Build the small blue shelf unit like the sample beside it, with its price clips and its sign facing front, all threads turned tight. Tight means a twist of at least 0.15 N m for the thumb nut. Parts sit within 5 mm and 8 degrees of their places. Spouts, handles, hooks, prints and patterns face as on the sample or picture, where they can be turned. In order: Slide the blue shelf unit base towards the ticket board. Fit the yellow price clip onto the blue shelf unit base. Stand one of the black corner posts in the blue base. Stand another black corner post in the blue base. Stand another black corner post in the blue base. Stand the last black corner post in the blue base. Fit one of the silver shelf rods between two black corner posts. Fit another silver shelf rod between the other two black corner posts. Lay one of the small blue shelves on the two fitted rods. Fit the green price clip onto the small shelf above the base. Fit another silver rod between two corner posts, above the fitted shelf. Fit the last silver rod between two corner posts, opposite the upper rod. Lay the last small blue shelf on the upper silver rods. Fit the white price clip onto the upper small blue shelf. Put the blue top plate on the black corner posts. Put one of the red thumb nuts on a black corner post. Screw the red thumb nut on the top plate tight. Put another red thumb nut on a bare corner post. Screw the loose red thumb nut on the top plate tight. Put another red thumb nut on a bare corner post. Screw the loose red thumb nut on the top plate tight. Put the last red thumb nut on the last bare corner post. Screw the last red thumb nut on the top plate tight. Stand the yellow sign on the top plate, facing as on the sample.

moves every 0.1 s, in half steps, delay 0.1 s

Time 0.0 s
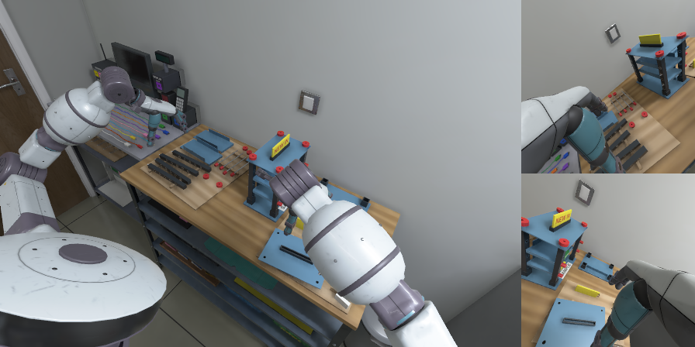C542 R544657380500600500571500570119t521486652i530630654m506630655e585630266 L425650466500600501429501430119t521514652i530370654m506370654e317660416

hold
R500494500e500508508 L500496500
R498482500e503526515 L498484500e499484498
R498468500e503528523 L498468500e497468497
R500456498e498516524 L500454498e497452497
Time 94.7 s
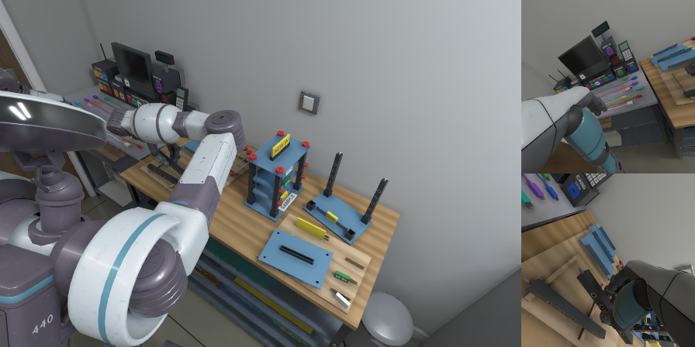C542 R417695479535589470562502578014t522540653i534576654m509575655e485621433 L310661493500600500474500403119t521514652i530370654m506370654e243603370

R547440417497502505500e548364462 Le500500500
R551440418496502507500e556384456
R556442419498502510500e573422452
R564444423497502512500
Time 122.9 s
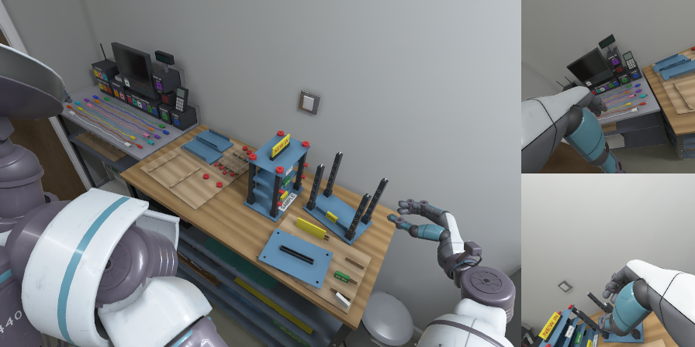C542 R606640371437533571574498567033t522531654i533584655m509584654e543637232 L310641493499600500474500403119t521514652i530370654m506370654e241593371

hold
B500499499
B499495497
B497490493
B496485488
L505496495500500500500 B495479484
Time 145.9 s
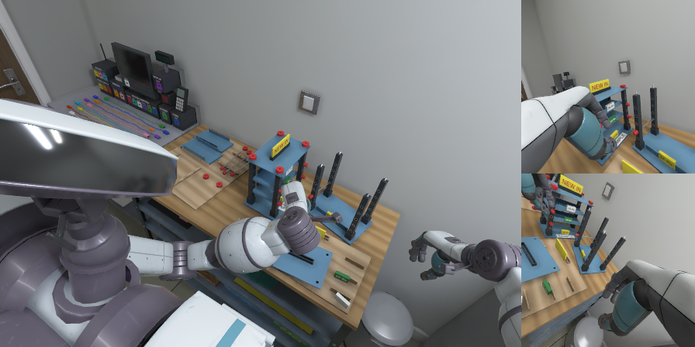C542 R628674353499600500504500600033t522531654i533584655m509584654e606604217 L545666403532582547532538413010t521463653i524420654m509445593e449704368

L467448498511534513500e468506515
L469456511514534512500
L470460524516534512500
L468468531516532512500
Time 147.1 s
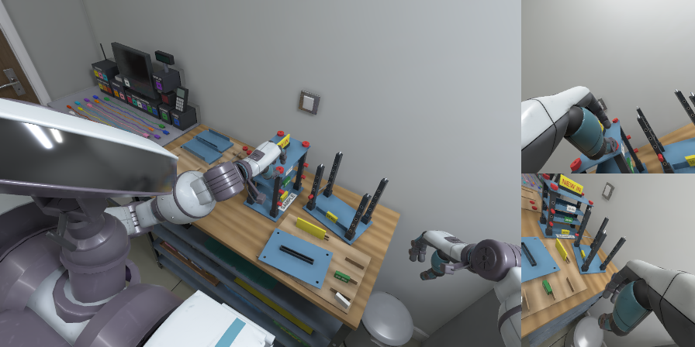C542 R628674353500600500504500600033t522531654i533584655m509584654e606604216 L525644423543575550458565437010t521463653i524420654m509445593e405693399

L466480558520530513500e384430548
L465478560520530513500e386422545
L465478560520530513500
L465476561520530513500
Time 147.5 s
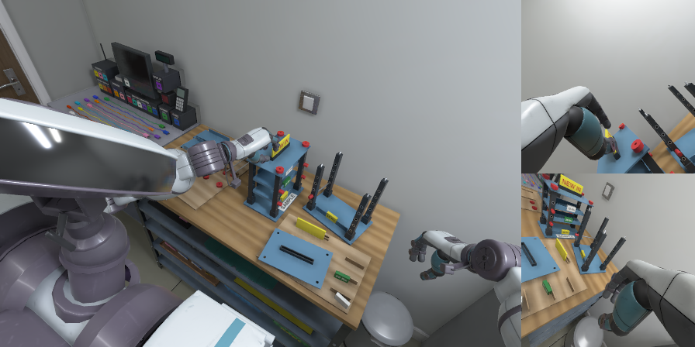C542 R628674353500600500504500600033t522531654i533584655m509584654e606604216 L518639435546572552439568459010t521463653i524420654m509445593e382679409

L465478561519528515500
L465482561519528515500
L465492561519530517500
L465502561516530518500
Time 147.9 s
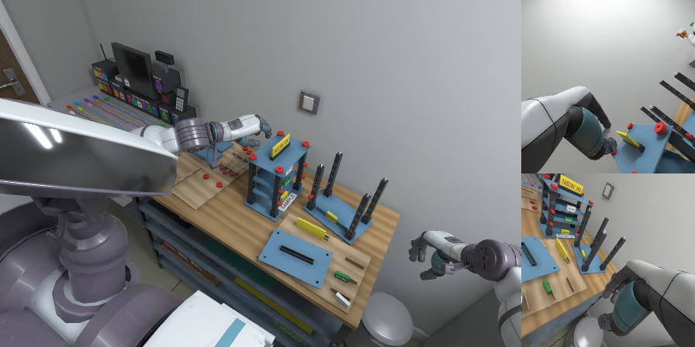C542 R628674353500600500504500600033t522531654i533584655m509584654e606604216 L511635447548570553425564483010t521463653i524420654m509445593e361661415

L463516559514530520500
L464530557511530521500
L464544557509530521500
L464556557507530522500
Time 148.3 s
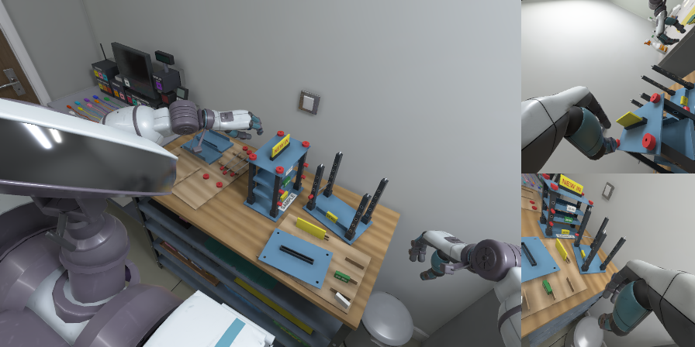C542 R628674353500600500504500600033t522531654i533584655m509584654e606604216 L503639458549571551415552508010t521463653i524420654m509445593e346640416

L464568555504528526500
L467576552502528527500
L471586544500528527500
L474592541500528527500
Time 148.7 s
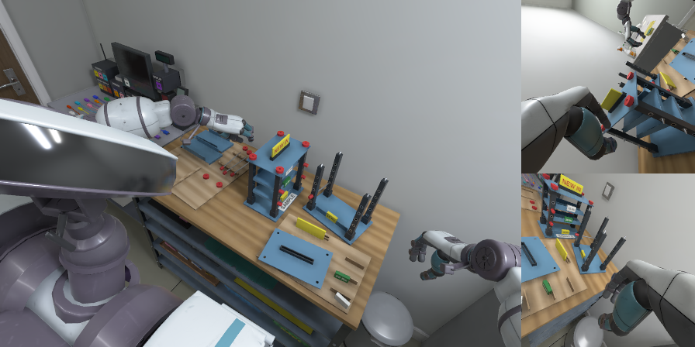C542 R628674353500600500504500600033t522531654i533584655m509584654e606604216 L496654469545578544411536527010t521463653i524420654m509445593e343629417

L475598537499528529500
L475598537499526529500e539520516
L475600537497526528500e545518519
L475600537497524528500e549520520
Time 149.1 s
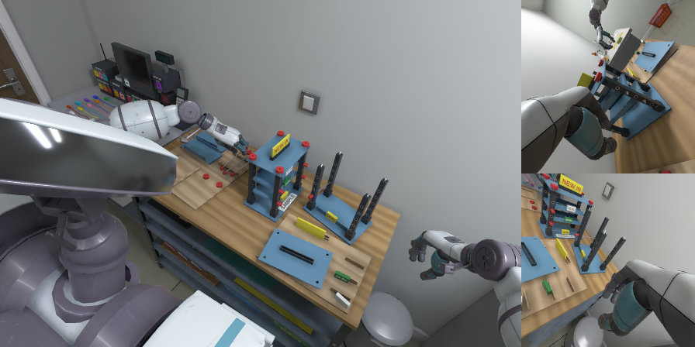C542 R628674353500600500504500600033t522531654i533584655m509584654e606604216 L490675477537586535413519545010t521463653i524420654m509445593e349634420

L475602535499524529500e553522519
L478596532500522525500e554520517
L484586525499516520500e544518513
L488574516501510515500e533518508
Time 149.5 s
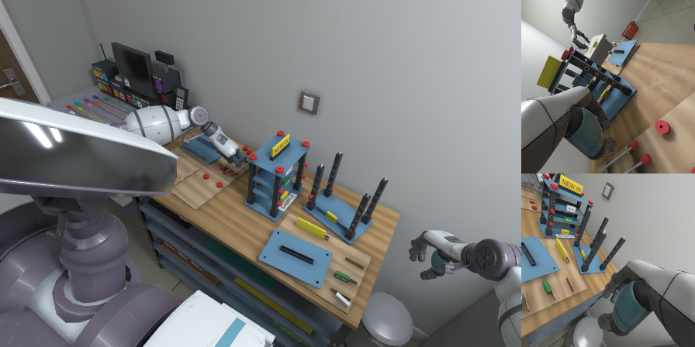C542 R628674353500600500504500600033t522531654i533584655m509584654e606604216 L484697484526592528420504560010t521463653i524420654m509445593e360639424

L494540507
L500510502
hold
hold
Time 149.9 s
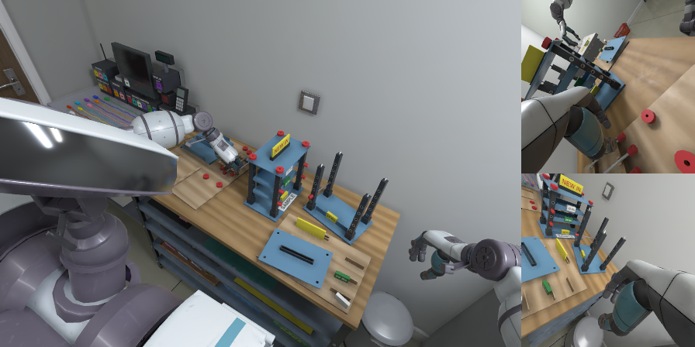C542 R628674353500600500504500600033t522531654i533584655m509584654e606604217 L483704486523593528422501562010t521463653i524420654m509445593e364642424

L500500500
hold
hold
hold
L500518500500500502500
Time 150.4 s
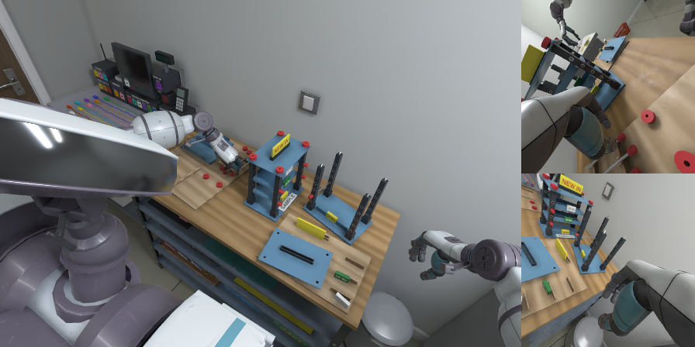C542 R628674353500600500504500600033t522531654i533584655m509584654e606604217 L483704486523593528422500562010t521463653i524420654m509445593e364642424

L500534498
L500538498
L500530500500498500500
L500526500
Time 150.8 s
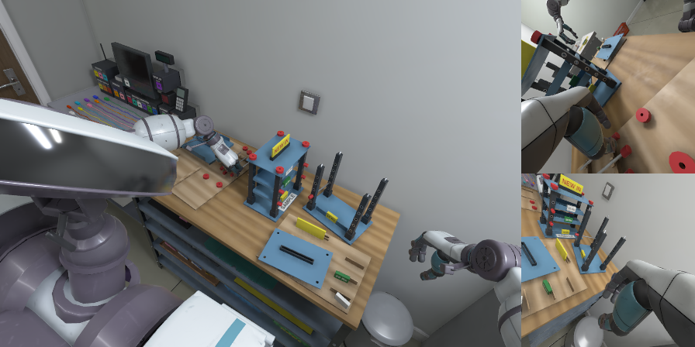C542 R628674353500600500504500600033t522531654i533584655m509584654e606604216 L483710485522594528422500562010t521463653i524420654m509445593e365644424

L500524498
L500514500
hold
hold
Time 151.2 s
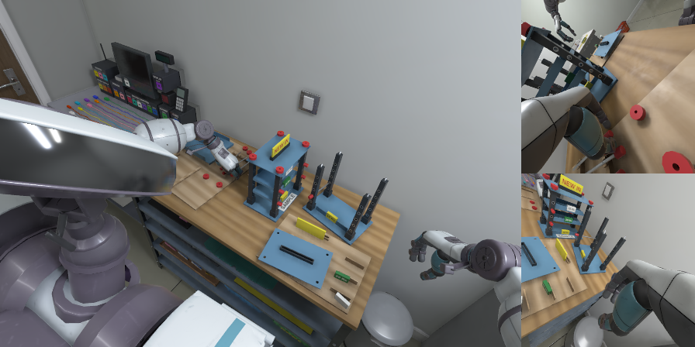C542 R628674353500600500504500600033t522531654i533584655m509584654e606604216 L483714485522594528421500561011t521464653i524420654m509445593e366646423

hold
hold
hold
hold
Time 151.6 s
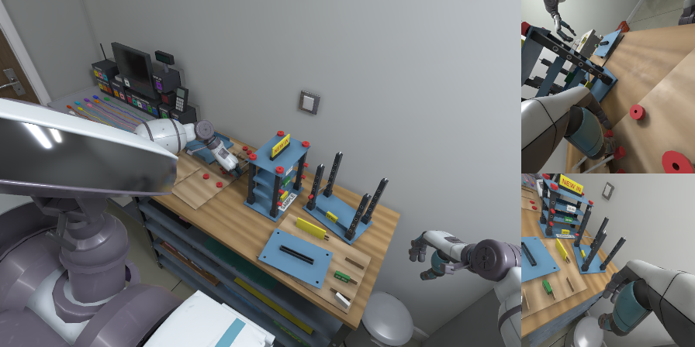C542 R628674353500600500504500600033t522531654i533584655m509584654e606604216 L483714485522594528421500561011t521464653i524420654m509445593e366646423

Lt500495500i500502501
Lt500494500i500503501
Lt500499499i500504500
Lt500500499i500507499
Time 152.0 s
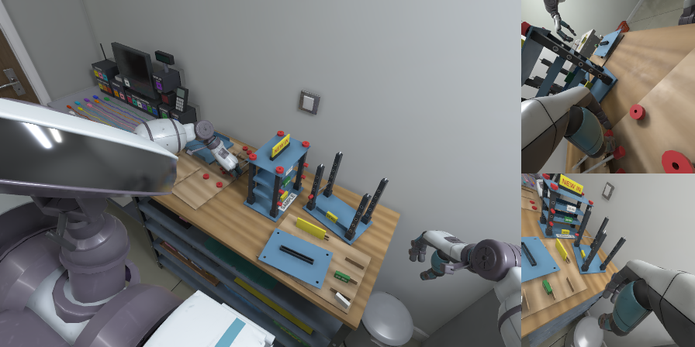C542 R628674353500600500504500600033t522531654i533584655m509584654e606604217 L483714486522594528421500561008t521462654i524422655m509445593e366646423

Li501506500
hold
Li500504500
Li500506500
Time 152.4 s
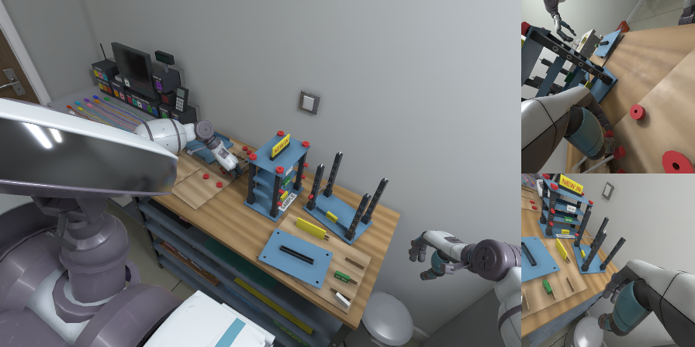C542 R628674353500600500504500600033t522531654i533584655m509584654e606604216 L483714485522594528421500561006t521463653i524428655m509445593e366646423

Li500506500
Li500504500
Lt501493498i501506497m500500498
Lt501487497i502510495m500501496
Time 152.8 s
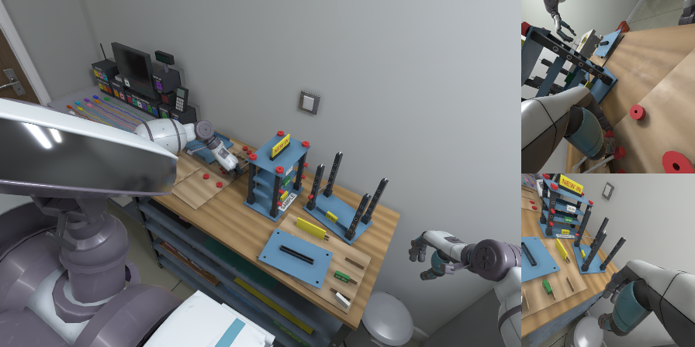C542 R628674353500600500504500600033t522531654i533584655m509584654e606604216 L483714485522594528421500561005t521464653i524432656m509445593e366646423

Lt502484496i503513494
Li502513495m500500496
L500496500m500500496
L500488498m500500496
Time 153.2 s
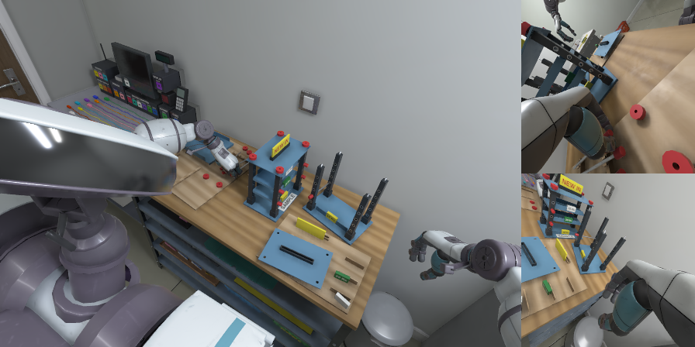C542 R628674353500600500504500600033t522531654i533584655m509584654e606604217 L483714485522594528421500561002t522461653i525432655m509446589e366646423

L500478500m500500496
L500472500
L500466500m500500496e497480505
L500462500e494478507
